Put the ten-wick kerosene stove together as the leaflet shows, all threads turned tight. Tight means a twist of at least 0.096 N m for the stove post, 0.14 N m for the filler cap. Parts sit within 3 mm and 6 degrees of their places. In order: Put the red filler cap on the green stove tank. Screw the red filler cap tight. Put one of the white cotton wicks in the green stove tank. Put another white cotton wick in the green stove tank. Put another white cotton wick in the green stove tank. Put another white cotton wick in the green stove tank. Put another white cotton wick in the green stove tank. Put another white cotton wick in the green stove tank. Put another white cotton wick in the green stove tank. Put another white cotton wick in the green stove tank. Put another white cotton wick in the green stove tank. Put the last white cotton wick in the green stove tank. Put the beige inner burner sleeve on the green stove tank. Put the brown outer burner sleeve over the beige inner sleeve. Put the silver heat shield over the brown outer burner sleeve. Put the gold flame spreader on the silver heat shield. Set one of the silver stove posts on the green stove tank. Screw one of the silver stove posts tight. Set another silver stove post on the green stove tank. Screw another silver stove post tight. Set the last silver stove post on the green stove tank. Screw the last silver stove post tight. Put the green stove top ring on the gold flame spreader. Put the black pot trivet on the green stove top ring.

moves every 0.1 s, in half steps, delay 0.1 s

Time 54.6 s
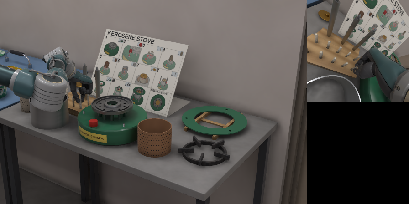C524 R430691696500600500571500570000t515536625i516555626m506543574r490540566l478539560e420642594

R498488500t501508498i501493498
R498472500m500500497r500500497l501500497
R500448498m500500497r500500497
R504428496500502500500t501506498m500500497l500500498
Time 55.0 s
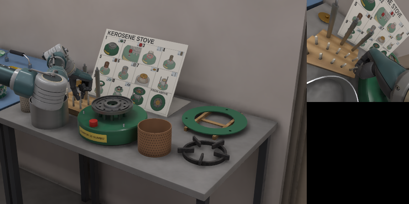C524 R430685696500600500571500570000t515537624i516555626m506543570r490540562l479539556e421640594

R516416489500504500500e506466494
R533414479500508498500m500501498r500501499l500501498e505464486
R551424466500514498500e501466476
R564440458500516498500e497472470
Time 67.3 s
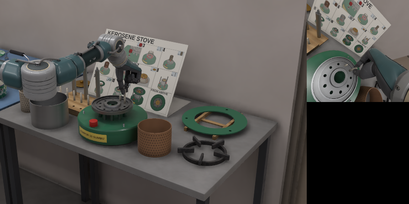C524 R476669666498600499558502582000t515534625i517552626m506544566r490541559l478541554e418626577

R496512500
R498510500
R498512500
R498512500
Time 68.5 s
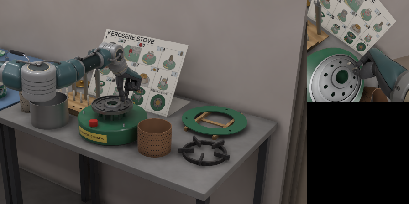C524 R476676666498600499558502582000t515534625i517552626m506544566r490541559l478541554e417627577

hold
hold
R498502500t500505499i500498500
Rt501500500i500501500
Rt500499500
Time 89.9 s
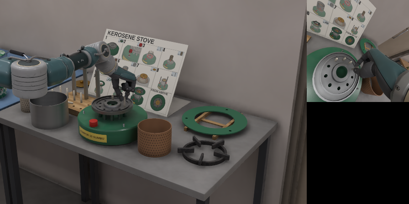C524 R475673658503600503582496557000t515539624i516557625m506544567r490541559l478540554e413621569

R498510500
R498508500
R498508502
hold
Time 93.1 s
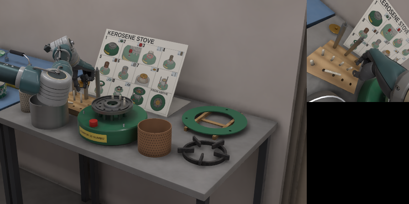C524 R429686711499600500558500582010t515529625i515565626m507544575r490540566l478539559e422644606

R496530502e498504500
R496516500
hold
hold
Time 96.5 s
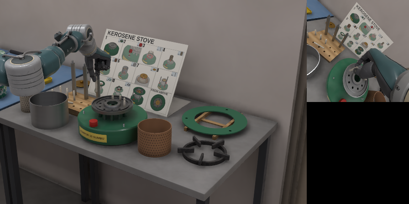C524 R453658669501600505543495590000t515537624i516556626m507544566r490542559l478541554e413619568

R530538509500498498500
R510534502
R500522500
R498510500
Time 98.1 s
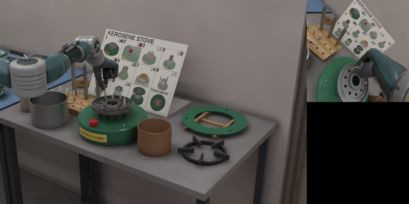C524 R457667670506600507542491590000t516537625i516556626m507544566r490542559l478541554e413620568

R498510500
R498510500
R498500500
hold
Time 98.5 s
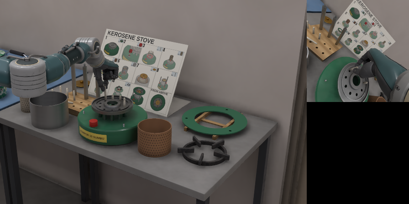C524 R457668670506600507542491590000t516537625i516556626m507544566r490542559l478541554e413620568

hold
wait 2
Rt500506498
hold
hold
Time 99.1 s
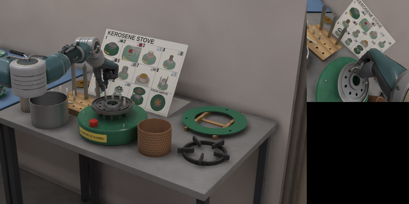C524 R457667670506600507542491590000t515537625i516556626m507544566r490542559l478541554e413620568

hold
hold
R498494500
R498490500
R498492500
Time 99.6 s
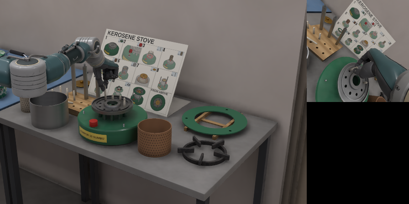C524 R457667670506600507542491590000t515537625i516556626m507544566r490542559l478541554e413620568

hold
hold
hold
R500502502494500506500
R502504502490500510500
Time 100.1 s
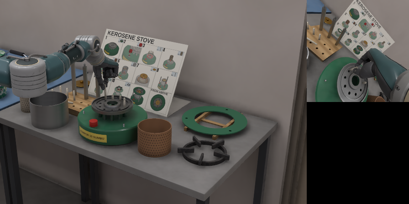C524 R457666670506600506542492590000t515537625i516556626m507544566r490542559l478541554e413621569

R502506502490500508500
R500506500
R498506500
R498508500
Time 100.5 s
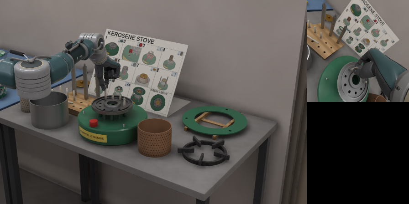C524 R457667670501600501542499591000t515537625i516556626m507544566r490542559l478541554e415623572

R498510500
R496512500
R496512500
R498512500
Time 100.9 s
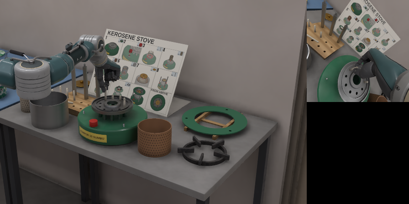C524 R457669670501600501542499591000t515537625i516556626m507544566r490542559l478541554e415623571

R498512500
R498512500
R498512500
R498512500
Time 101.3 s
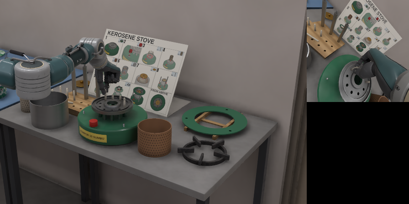C524 R457672670501600501542499591000t515537625i516556626m507544566r490542559l478541554e415623571

R498512502
R498512502
R498512500
R498512498
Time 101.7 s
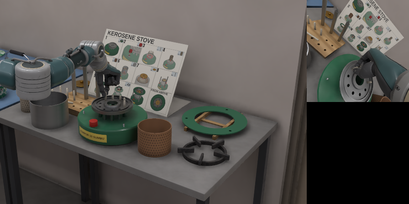C524 R457674671501600501542499591000t515537625i516556626m507544566r490542559l478541554e415623572

R498510500
R496508500
R496506500
hold
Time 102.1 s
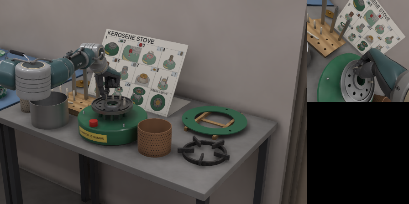C524 R457676670501600501542499591000t515537625i516556626m507544566r490542559l478541554e415624572

hold
hold
R498502500t500503499i500497499
Rt499500500i500499500
Rt500499500i500501500
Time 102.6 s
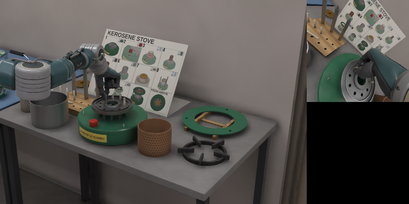C524 R457677670501600501543499591000t515537625i516556626m507544566r490542559l478541554e415624572

Rt500498500i500502500
R498492500t501498500i500502500
R498482500t501497500i500503500
R498478500t500494500i499507500m500500502r500500502l500500502
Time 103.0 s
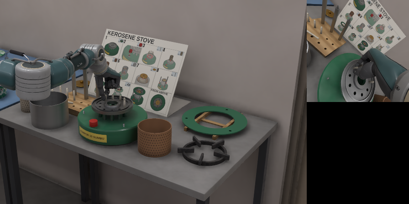C524 R457676670501600501543499591002t515534625i516558626m507544566r490542559l478541554e415623572

R498482500m500499505r500498503l501498503
Rm500500505r500497504
Rt500499500m499500505r500498503l501499504
Rm499500502r500500502
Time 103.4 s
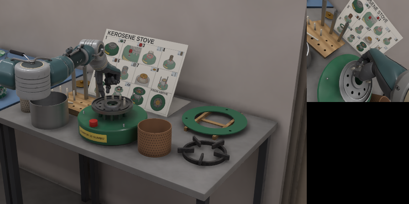C524 R457673670501600501542499591010t515529625i515564626m507544571r490539562l479539556e415623571

Rm500500502r500500502l500500502
R496500502r500500502
Rt500496501i500506501r500501501
R498500500t500484502i499519502m500500501r500501501
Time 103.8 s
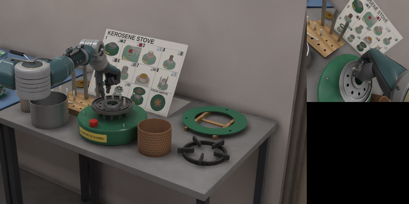C524 R457673670501600501543499591011t515529625i515565626m507544573r490539565l479539559e415623572

Rt500470501i500532500
Rt500466497i500532496
Rt500475496i501521496
hold
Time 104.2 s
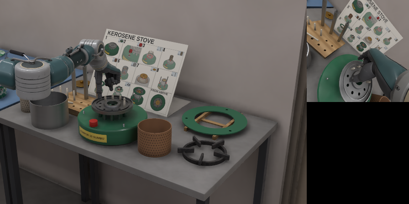C524 R457673670501600501542499591060t515496625i515599626m507543574r490540566l479539559e415623572

hold
hold
hold
R498484500t500502501i500497501
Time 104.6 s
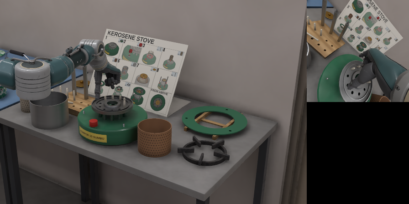C524 R457673670501600501542499591071t515488623i515604624m507543574r490540566l479539559e415623571

R498464500t500507501i500492501
R498444502t500511501i500488501
R496428502t500513501i500490500
R498412504i500494498
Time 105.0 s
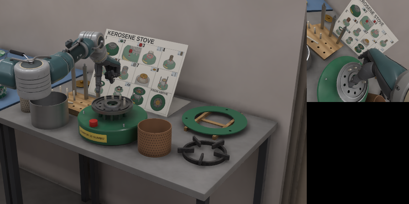C524 R457661671501600501542499591054t515499626i515591626m507543574r490540566l479539559e415622572

R498400504i499493490
R498396506t500501497i500489482
R498394510t500505493i501490484
R499396514t501510485i502491491e526496557
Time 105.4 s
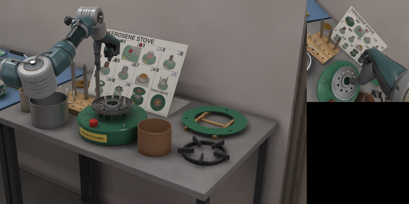C524 R457639672501600501542499591040t515506623i516578609m507543574r490540566l479539559e418623579

R499396516t501510484i502490498
R497396522t500510488i501488500
R497400530500502500500t500510495i500495500
R498408544t501510498i500496500
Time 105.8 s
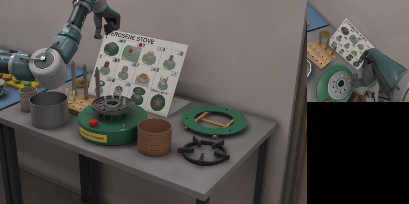C524 R457617677500600501543499591021t516519607i517566608m507543574r490540566l479539559e424620595

R498420558t501510500
R497450572t500498500i500497499m500500499
R495482580498502498500t500497500i500499500m499500500
R486508590t500501500
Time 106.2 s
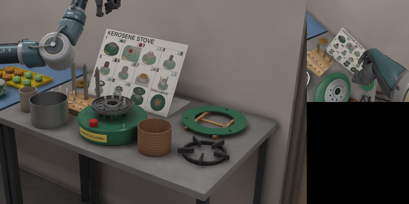C524 R457605691500600500543500590015t517524606i518564607m506543574r490540566l479539559e426614614

R474522591500502500500m500500501
R455532578502502500500t501505500e497510536
R434534555502504500500t500501499i500498499
R415532525t500502499i500496499m500500497r500501498l500501498
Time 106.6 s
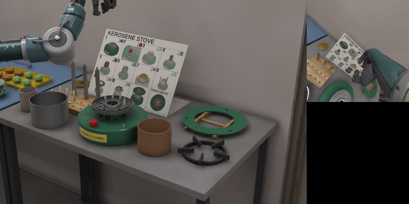C524 R448611708500600500545500589011t517528606i518564608m506543574r490540566l479539559e425616624

R408534502500502500500t500499500i500499500m500501500r500500501l500500501
R418550489t500502500i500498500m500500499r500500499l500501500
R434566487i500502501m500500502r500500501l500500501
R452580488
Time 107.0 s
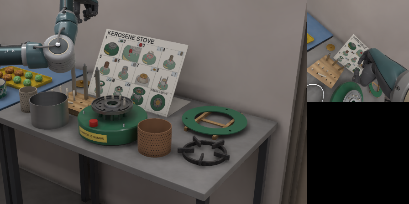C524 R432621707500600500546500589008t517530606i518562607m506543573r490540565l478539559e426622619

R462584491
R470586493
R476586495
R482584497e495524466
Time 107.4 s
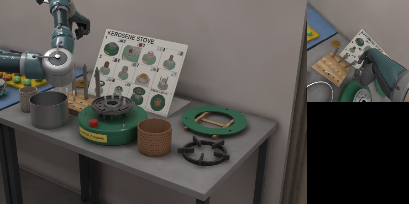C524 R426640706500600500546500589009t517530606i518564608m506543575r490540566l478539559e425631611

R484582497
R486582497
R488582498
R492578498
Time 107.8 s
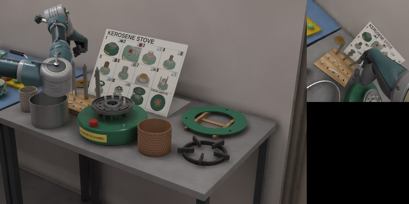C524 R423657706500600500546500589009t517530606i518564608m506543575r490540566l478539559e424636605

R492576498
R492576500
R494576500
R496574500
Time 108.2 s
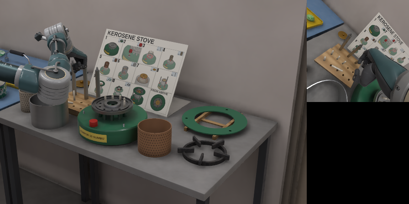C524 R422674706500600500546500589009t517530606i518564608m506543575r490540566l478539559e422641602

R496572498
R496568498
R496562500500500500500
R496548500
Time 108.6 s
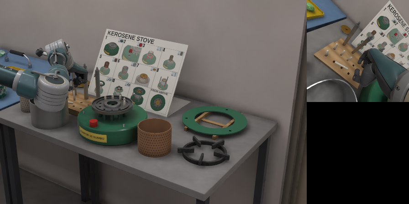C524 R422689705500600500546500589009t517530606i518564608m506543575r490540566l478539559e421646600

R498534500
R498518500
hold
hold
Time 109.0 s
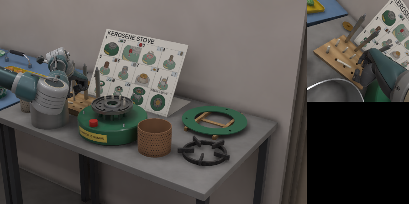C524 R422693705500600500546500589009t517530606i518564608m506543575r490540566l478539559e420648600

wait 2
R498508500
R500520500500498500500
R500532500500496500500
R498536500
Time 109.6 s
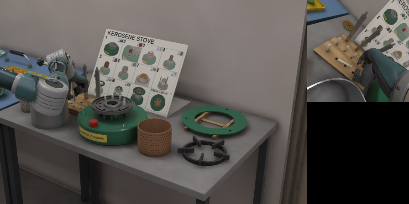C524 R422697705500600500545500589009t517530606i518564608m506543575r490540566l478539559e420649600

R498532498
R498524498e498500498
R498512500
hold
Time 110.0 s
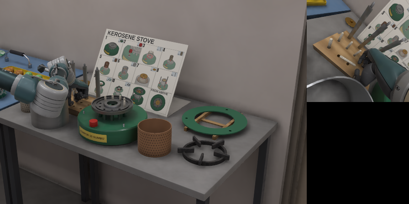C524 R422702705500600500545500590009t517530606i518564608m506543575r490540566l478539559e419650600

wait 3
R498502500
hold
R498504500
hold
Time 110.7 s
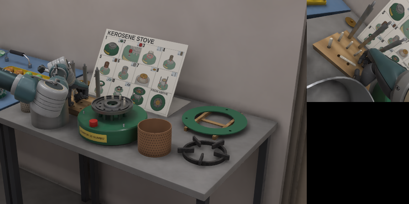C524 R422703705500600500545500589009t517530606i518564608m506543575r490540566l478539559e419650600

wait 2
Rt500504501i500495500
hold
Rt500504500i500495500
Ri501495500
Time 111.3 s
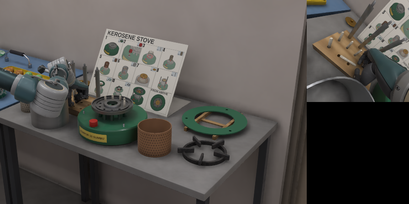C524 R422703705500600500545500589003t517534607i518560608m506543575r490540566l478539559e419650600

Ri501495500
Rt501502500i501494500
Rt500502500i500495499
Rt500503500
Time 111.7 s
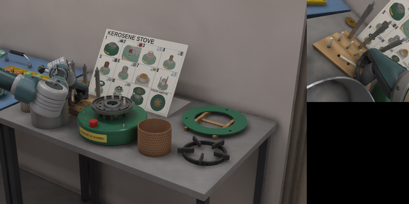C524 R422703705500600500545500589000t518536606i519554608m506543575r490540566l478539559e419650600

R498502500t500503500
R498504500t500504500i500499500
Rt500504500
R496504498t500502500
